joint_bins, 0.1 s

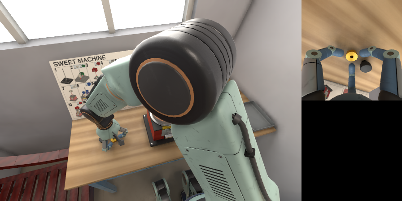R joints -38 24 109 -12 38 -43, 349 287 12, 0 0 -100, 0 100 0, 41, tips 0 -29 133, 25 15 132, -25 15 132. Torso joints 117. Base. Camera 63 189 619, 59 -17 -79, -28 -96 0

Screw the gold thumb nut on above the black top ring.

127 129 128 125 126 132 74 128 128 128 128 128 128 128 128 128 128 128 128 128
